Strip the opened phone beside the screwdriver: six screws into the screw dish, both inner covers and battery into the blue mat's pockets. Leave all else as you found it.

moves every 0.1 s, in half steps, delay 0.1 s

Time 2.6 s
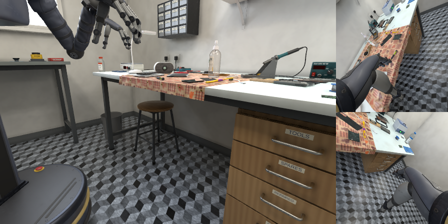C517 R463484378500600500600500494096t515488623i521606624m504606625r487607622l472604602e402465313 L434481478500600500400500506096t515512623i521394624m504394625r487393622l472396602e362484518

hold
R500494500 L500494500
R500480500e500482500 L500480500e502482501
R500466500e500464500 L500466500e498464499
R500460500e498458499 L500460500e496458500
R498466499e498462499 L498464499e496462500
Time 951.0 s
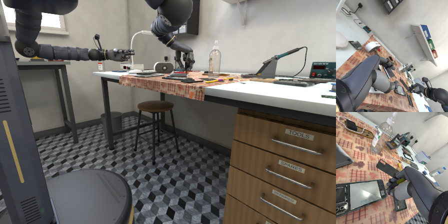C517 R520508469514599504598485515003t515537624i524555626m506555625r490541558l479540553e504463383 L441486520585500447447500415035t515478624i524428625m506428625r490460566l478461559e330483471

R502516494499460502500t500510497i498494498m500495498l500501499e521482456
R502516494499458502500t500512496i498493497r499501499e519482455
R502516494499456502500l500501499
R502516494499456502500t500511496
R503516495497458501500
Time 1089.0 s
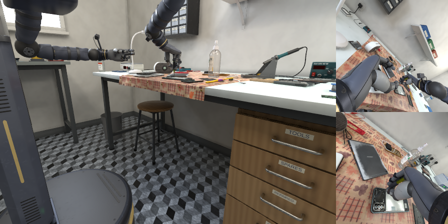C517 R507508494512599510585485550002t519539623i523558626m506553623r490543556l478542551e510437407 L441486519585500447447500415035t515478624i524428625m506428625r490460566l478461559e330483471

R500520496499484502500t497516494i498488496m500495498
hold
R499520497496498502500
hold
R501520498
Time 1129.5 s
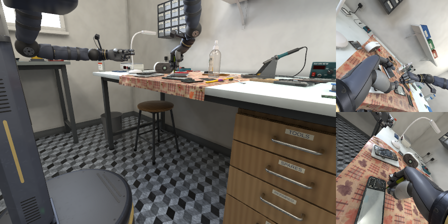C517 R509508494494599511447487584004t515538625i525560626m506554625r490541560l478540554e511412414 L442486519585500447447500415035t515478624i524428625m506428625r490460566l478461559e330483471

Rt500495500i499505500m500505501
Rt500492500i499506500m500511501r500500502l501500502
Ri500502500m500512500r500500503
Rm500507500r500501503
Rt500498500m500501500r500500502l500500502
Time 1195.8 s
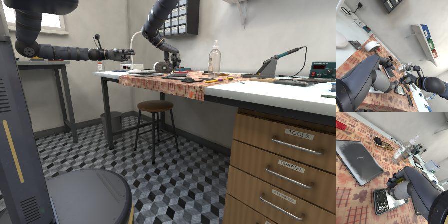C517 R506508495514599506596485524004t515537625i524556626m506557626r490541561l479540555e505433417 L442486520585500447447500415035t515478624i524428625m506428625r490460566l478461559e330483471

hold
Rt500503499i499498499r500500501l500499501
R500502500r500500501l500500501
R500504500r500500501
Rt501504499i499497499m500498499
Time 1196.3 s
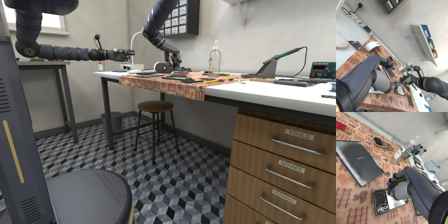C517 R506508495514599506596485524005t515537624i524556626m506556626r490541563l478539557e505433417 L442486520585500447447500415035t515478624i524428625m506428625r490460566l478461559e330483471

Rt501505499i499496499
Rr500500499l501500499
Rr500501498
Rl500501498
Ri499497499
Rt500503499
Ri499498499r500499501l501499501
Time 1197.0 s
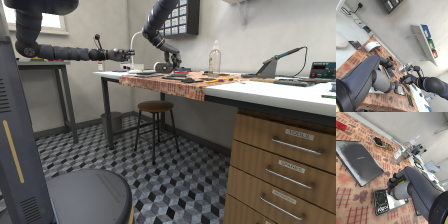C517 R506508495514599506596485524004t515537625i524556626m506556625r490542561l478540555e505433417 L442486520585500447447500415035t515478624i524428625m506428625r490460566l478461559e330483471

Rt500502499m500499499
Rr500499502l501499502
Rt500504499i499497499l500500501
Rt501508498i499495499m500497499r499500500
Rt501512497i498493498m500495498r500500497l500501498
Rt501512496m499494497
R500500500t501509497i498494498m500495498l501501498
R500498500t501507498i499495498m500496499r500500497l500501498
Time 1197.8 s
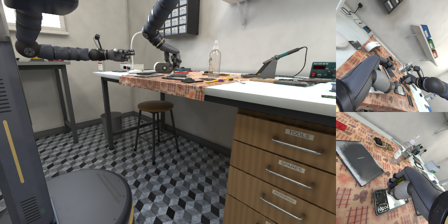C517 R506508495514599506596485524003t515538624i524556626m506556625r490540561l479540555e505433417 L442486520585500447447500415035t515478624i524428625m506428625r490460566l478461559e330483471

R501498498t500504499i499496499m500498500r500501498
Rr499501499
Rt500504499i499497499m500499499r499501501l500499501
Rt500503499r500500502
Rr500500503l501499502
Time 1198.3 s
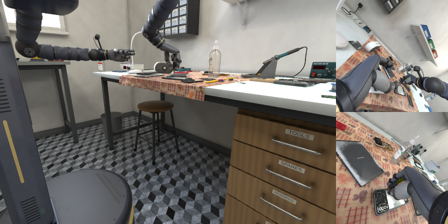C517 R506508495514599506596485524004t515537625i524556626m506556626r490541559l478541554e505433417 L442486520585500447447500415035t515478624i524428625m506428625r490460566l478461559e330483471

Rl501499502
Rt500502499i499498499m500499500r500500502
Rr500500502l500500502
Rt500503499i499497499
Rt500506499i499496499m500498499r499500500l500501500
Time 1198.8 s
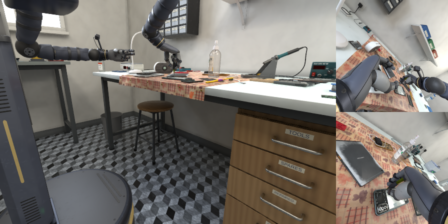C517 R506508495514599506596485524005t515537624i524557626m506556625r490541563l479539557e505433417 L442486520585500447447500415035t515478624i524428625m506428625r490460566l478461559e330483471

Rt501508498i499495498m500497498r500500498l500500498
Rt501507498r500500497
R502500501t501505498m500498499l500500498
Rt500504499i499496499
Rt500505499
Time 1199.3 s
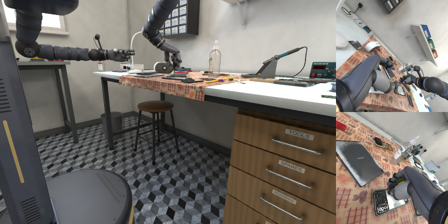C517 R506508495514599506596485524004t515537624i524556626m506556625r490541560l478540555e505433417 L442486520585500447447500415035t515478624i524428625m506428625r490460566l478461559e330483471

Rt501507498i499495499m500497499r500501499
Rl501501499
Rt501505498i499496498m500498499
Rl501500500
Rt500504499i498497499r500500501
Rt500505499
Rt501509498i498494499m500496499r499500500
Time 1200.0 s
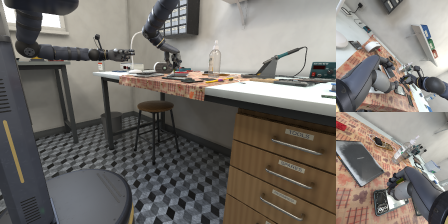C517 R506508495514599506596485524004t515537624i525556626m506556625r490542560l479540554e505433417 L442486520585500447447500415035t515478624i524428625m506428625r490460566l478461559e330483471

Rt501508498i499494498r500500498l500501499
R499498497t501506498i499495498m500497499
Rt500505498i499496498m500498499r500500499l500500499
R500500500r500500501l500499500
Rt500504499i499497499l500499501
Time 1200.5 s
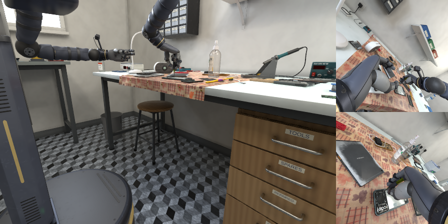C517 R506508495514599506596485524004t515537624i524556626m506556625r490542559l478541553e505433417 L442486520585500447447500415035t515478624i524428625m506428625r490460566l478461559e330483471

Rr500500502
Rt501505499l501500501
hold
hold
Rt500504499m500499499
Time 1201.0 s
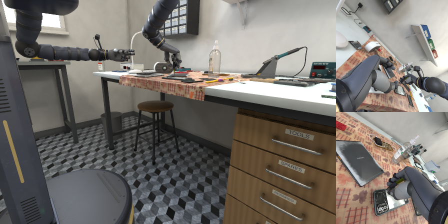C517 R506508495514599506596485524004t515537625i524557626m506556625r490542561l479540555e505433417 L442486520585500447447500415035t515478624i524428625m506428625r490460566l478461559e330483471

Rt500503499r500499501l500500501
Rt500502499i499497499l500500502
Rr500499502
Rt500504499
Rt500506498i499496498m500498499r500501500
Rt501508498i499495498m500497499r500501498l500500498
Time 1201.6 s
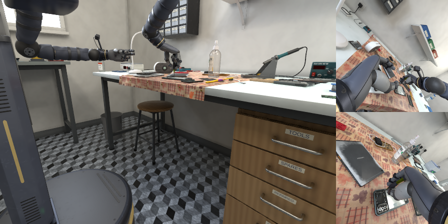C517 R506508495514599506596485524005t515537624i524556626m506557625r490540563l479540557e505433417 L442486520585500447447500415035t515478624i524428625m506428625r490460566l478461559e330483471

Rr500500497
Rt501508498m500496499r500500497
Ri498494498m500496498r500500497l501501498
Rt501507498i498495498l501501498
Rt501506498i499495499m500497499r500501499l500501498
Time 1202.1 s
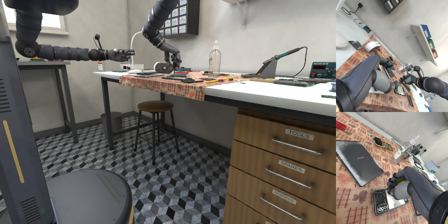C517 R506508495514599506596485524003t515538624i525556626m506556625r490541559l478540554e505433417 L442486520585500447447500415035t515478624i524428625m506428625r490460566l478461559e330483471

Rt501505498i499496499m500498499
Rr499500501l500500501
Rl501499502
Rt500505499r500500502
Rt500506498r500500501
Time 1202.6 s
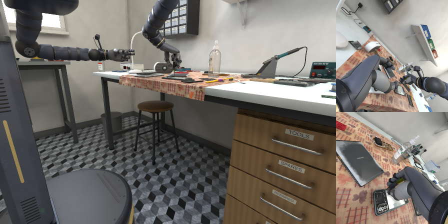C517 R506508495514599506596485524004t515537624i524556626m506556625r490541559l478541554e505433417 L442486520585500447447500415035t515478624i524428625m506428625r490460566l478461559e330483471

Rt501507498i499495498m500497499
Rr500500499l500500499
hold
hold
hold
Ri498496499
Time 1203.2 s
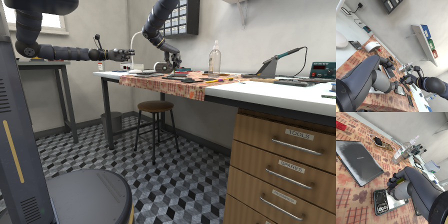C517 R506508495514599506596485524004t515537624i525556626m506556625r490541559l478540554e505433417 L442486520585500447447500415035t515478624i524428625m506428625r490460566l478461559e330483471

hold
hold
Rt500506499
Rm501498499
Rt500505498
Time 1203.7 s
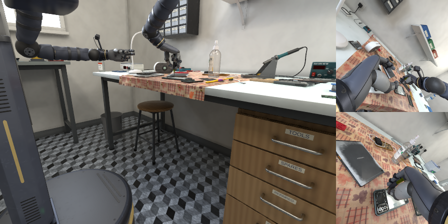C517 R506508495514599506596485524004t515537625i524556626m506556625r490541559l478540553e505433417 L442486520585500447447500415035t515478624i524428625m506428625r490460566l478461559e330483471

Rt501505498r500500501l500500501
R499500502t500504499i499496499m500498499
hold
Rt500505499r500500501
hold
Rt501504499i499497499l501500501
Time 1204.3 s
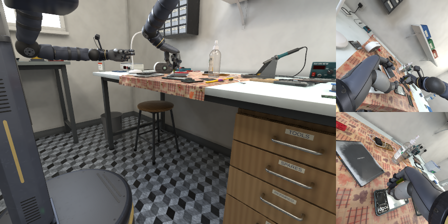C517 R506508495514599506596485524004t515537625i524556626m506557625r490541560l478540554e505433417 L442486520585500447447500415035t515478624i524428625m506428625r490460566l478461559e330483471

Rt501503499m500499500r500500501
Rl501499502
Rt500502499r500500502
hold
Ri500498499l500500501
R501500498r500499501l500500501
Rt500504499i499497499m500499499
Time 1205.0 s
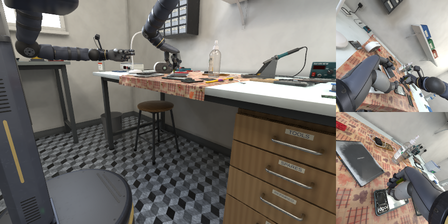C517 R506508495514599506596485524005t515536624i524556626m506556626r490541563l479539557e505433417 L442486520585500447447500415035t515478624i524428625m506428625r490460566l478461559e330483471

Rt500506499i499496499m500498499
Rr500501498l500501499
Rl500501498
hold
Rt501504499
Rt501503499i499497499
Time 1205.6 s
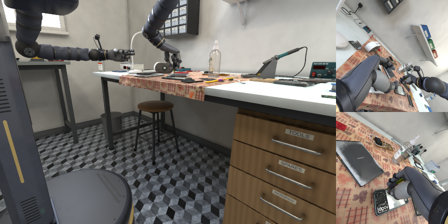C517 R506508495514599506596485524004t515537625i525556626m506557625r490541562l478540556e505433417 L442486520585500447447500415035t515478624i524428625m506428625r490460566l478461559e330483471

Rm500499499
Rt500502499r500500501l500499501
hold
R500502500i499498499r500499502l501499502
R501508498t500503499i499497499
R499510497t501505499m500498500
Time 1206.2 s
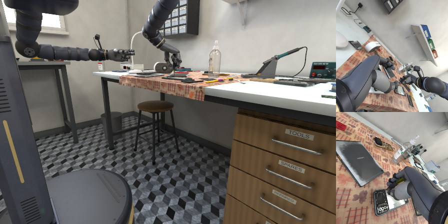C517 R506508495514599506596485524005t515537625i525556626m506557625r490541563l478539557e505433417 L442486520585500447447500415035t515478624i524428625m506428625r490460566l478461559e330483471

R499510497t501506498i499496498m500498499r499500499l500501499
Rt501508498i498495498m500497499r500500497l500500498
Rt501507498l500500498
Rt501509497i498494498m500496498r500500497l500500498
Rt501510497r500500497l501501498
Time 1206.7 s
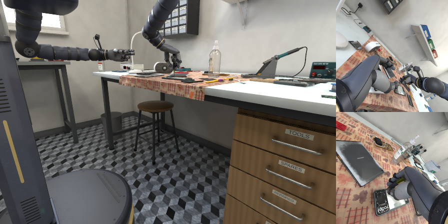C517 R506508495514599507596484524004t515537624i524556626m506556625r490540561l479539556e505433417 L442486520585500447447500415035t515478624i524428625m506428625r490460566l478461559e330483471

Rl501501498
Rr500501497l500501498
Rt501510497l500501498
hold
hold
Rr499501499l500501499
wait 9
R498510499
hold
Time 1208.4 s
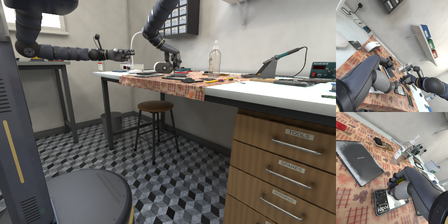C517 R506508495514599507596484524003t515538624i524556626m506556625r490542556l478542551e505433417 L442486520585500447447500415035t515478624i524428625m506428625r490460566l478461559e330483471

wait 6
R497508498
hold
Rt501508498m500496499r500501499
hold
hold
Rt501507498i499495499
Rt501505499m500497499r500500501l500499501
Rt500504499i499496499r500499503l501499502
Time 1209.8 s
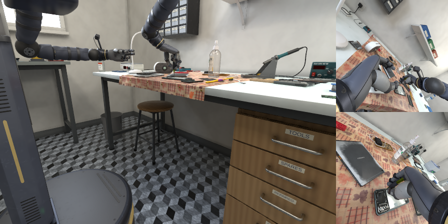C517 R506508495515599507596484524003t515538624i524557626m506557625r490543556l478542551e505433417 L442486520585500447447500415035t515478624i524428625m506428625r490460566l478461559e330483471

Rt500503499m500498499r500499504l501499503
R501510498t500502499r500499504l501499503
R501510498499496502500r500499503l500499503
R502512497499490502500i499497499r500499503
R502512497499484502500t501502499m500499500l500499502e510494488
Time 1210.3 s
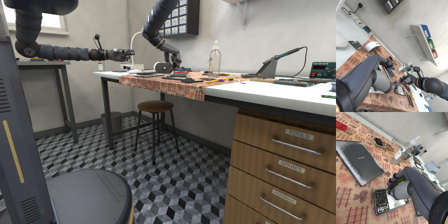C517 R506508495514599507595484526004t515537625i524556626m506557625r490541561l478540555e505433417 L442486520585500447447500415035t515478624i524428625m506428625r490460566l478461559e330483471

R502512497499482502500t501504499e512488489
R502512497499478502500t501505499i499496499m500498500l501500500e514490485
R500512496499474502500t501508498i499495498m500497499r500501499l501501499e517496478
R502512494497470501500r500501497l501501498e518492476
R503512495499466502500t500506498i499496498m500498499
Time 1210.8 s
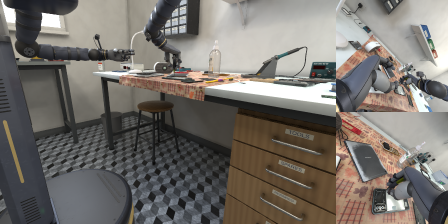C517 R506508495513599510588484545004t515537624i524556626m506556625r490541562l479540556e509430413 L442486520585500447447500415035t515478624i524428625m506428625r490460566l478461559e330483471

R503512495499462502500t500504499i499497499
R503512495500462500500
R502512497500462500500t500506498i499496499
R502512497497460501500
R503512495497460501500e514484478
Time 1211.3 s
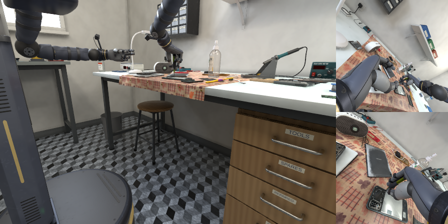C517 R507508495509599514567484573004t515537624i525556626m506556625r490541560l479540555e514427405 L442486519585500447447500415035t515478624i524428625m506428625r490460566l478461559e330483471

R503512495499462502500e512482482
R505512496499462502500l500500499
R505512496499460502500t501507498m500497499
R505512496499460502500r500501499
R504512498498462499500i498495498l500501499
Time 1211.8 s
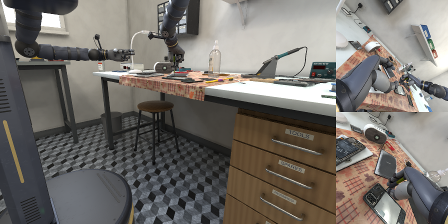C517 R507508494503599516536484592004t515537624i525556626m506556625r490541560l479540554e517422400 L442486519585500447447500415035t515478624i524428625m506428625r490460566l478461559e330483471

R502512497498462499500t500507498r500501499
R502512497499460502500
R504510498499462502500
R504512498498462499500t500508498r500500499
R504512498498460499500l500500499
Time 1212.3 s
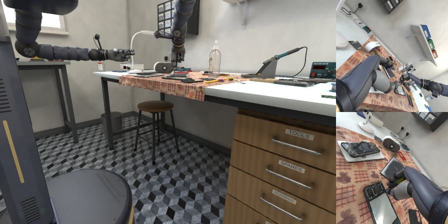C517 R507508494498599516500484599004t515537624i524556626m506556625r490542559l478541553e517414402 L442486520585500447447500415035t515478624i524428625m506428625r490460566l478461559e330483471

R504510498497462501500r500500499
R506512499497464501500
R503512499500464500500t500506498i499496499e489510521
R504510498500468500500t500505498m500498499r500500501l501500501e496520509
R504510498498472499500i499497499l501499501e495524508 Le499500502
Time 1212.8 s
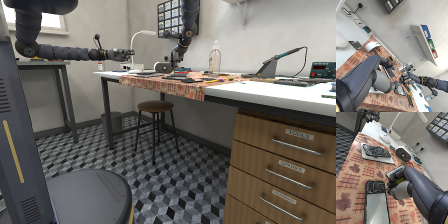C517 R508508494493599514467484593004t515537625i524556626m506556625r490542558l478541552e513410410 L442486520585500447447500415035t515478624i524428625m506428625r490460566l478461559e330483471

R501512498498476499500t499504499m500499500r500499502l501499502e496526509
R500512500498478499500t499506498i499495498m500498499e497528505
R501510498497482501500t499509498i499494498m500497499
R502512497499488502500t500509497r499501498l500501499
R501512498500494500500l500501498
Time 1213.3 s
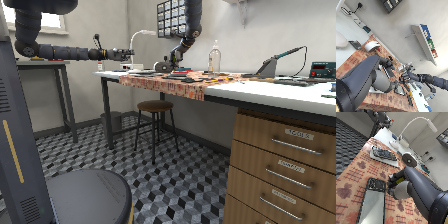C517 R508508494490599512449485585003t515538624i524556626m506556625r490541560l479540554e512414411 L442486520585500447447500415035t515478624i524428625m506428625r490460566l478461559e330483471

Rt500507498
R499512497498498499500t499506498i499495499
Rm500498499
R501512498
Rt499505498i498496498r500500501l500500501
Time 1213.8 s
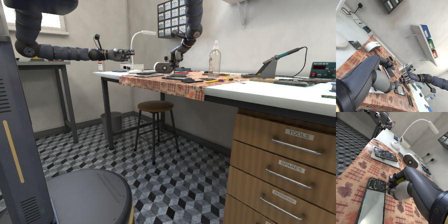C517 R508508494490599512447485583003t515538624i525556626m506556625r490542558l478541552e512415411 L442486520585500447447500415035t515478624i524428625m506428625r490460566l478461559e330483471

Rt499503499i499498499m500499500
Rt500501500i500499500
Rt500499500i500501500m500501500r500500499l500500499
Rt500498500i500502500m500502500
Rt500497500i500503500m500504500
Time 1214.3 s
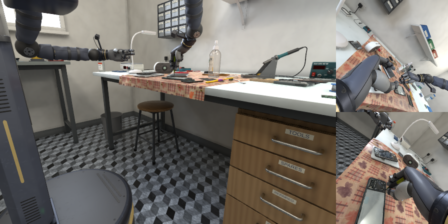C517 R508508494490599512447485583006t515536625i525557626m506556625r490542558l478541553e512415412 L442486520585500447447500415035t515478624i524428625m506428625r490460566l478461559e330483471

Rt500496500i500504500m500505500
Rt500493500i499509499m500509500r500500503l500500502
Ri499507499m500506500r500500504l501498503
Rr500499503l501498504
Ri500501500m501501500r500500502l500500502
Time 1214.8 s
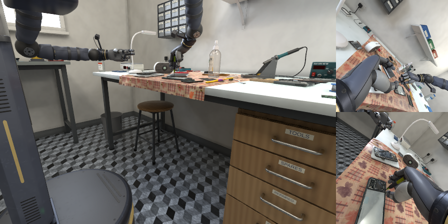C517 R508508494490599512447485583022t515529624i524566625m506565625r490542561l478540555e512415412 L442486520585500447447500415035t515478624i524428625m506428625r490460566l478461559e330483471

R499510497500504500500i500499500r500500502l500500502
R499510497499520502500r500500502e510500485
R498510496499538502500r500500502l501500502e516494475
R495510497499560502500r500500502
R495510497498576499500l501500502
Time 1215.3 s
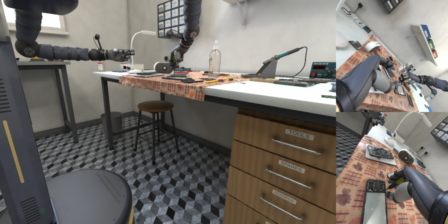C517 R508508494492599514466484593023t515528624i524566625m507566625r490542563l478540558e514414408 L442486520585500447447500415035t515478624i524428625m506428625r490460566l478461559e330483471

R495510497498582499500
R495510497500582500500r500499501
R497510498500582500500e504548486
R497510498497582501500r500499501e493554507
R497512498497584501500e481548530
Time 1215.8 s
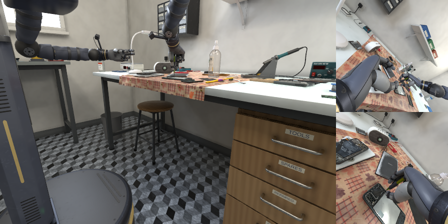C517 R507508494504599516540484590023t515528624i524566625m507566625r490541565l479540559e517416402 L442486520585500447447500415035t515478624i524428625m506428625r490460566l478461559e330483471

R494510501500584500500e470544547
R493510503500582500500e462558547
R496510502497582501500e455560552
R498510499497584501500e445550560
R497510501497582501500e438542563
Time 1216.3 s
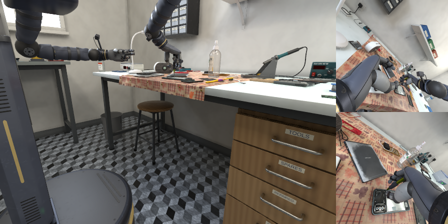C517 R507508495513599509592485536023t515528624i524566625m507566625r490540566l479540559e509429413 L442486520585500447447500415035t515478624i524428625m506428625r490460566l478461559e330483471

R496510502497568501500e442534553
R497510501498550499500e453524539
R499510497500528500500
R499510497
hold
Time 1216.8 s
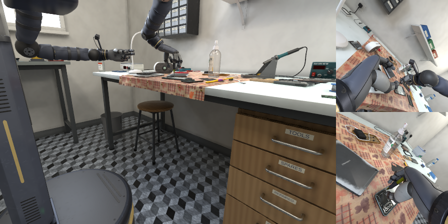C517 R506508495516599502598485490023t515528624i524566625m507566625r490540566l479540559e497436425 L442486520585500447447500415035t515478624i524428625m506428625r490460566l478461559e330483471

hold
hold
hold
hold
hold
